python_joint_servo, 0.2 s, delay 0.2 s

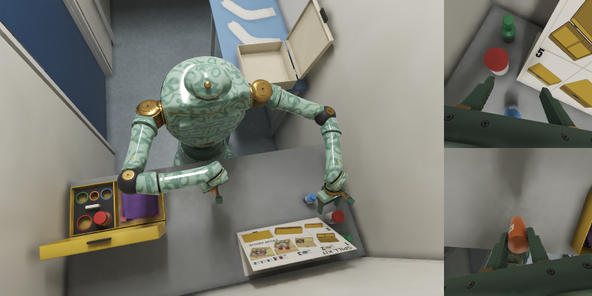R joints 116 24 -93 112 138 -107 108, 420 -55 205, 1 0 -100, 22 -97 0, 31. L joints 90 63 -75 87 92 -83 57, 630 438 150, 48 8 -87, 15 -99 -1, 79. Torso joints 259. Base. Camera 654 -155 1304, -34 16 -93, 26 96 7
right.servo_j([2.030, 0.420, -1.617, 1.951, 2.406, -1.863, 1.889])
right.gripper.move(0.031)
left.servo_j([1.567, 1.101, -1.311, 1.519, 1.611, -1.446, 1.001])
left.gripper.move(0.079)
torso.move(0.259)
base.move(0.000, 0.000, 0.000)

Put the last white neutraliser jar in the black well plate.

right.servo_j([2.031, 0.420, -1.616, 1.951, 2.407, -1.863, 1.889])
right.gripper.move(0.000)
left.servo_j([1.549, 0.993, -1.268, 1.163, 1.614, -1.355, 0.739])
left.gripper.move(0.081)
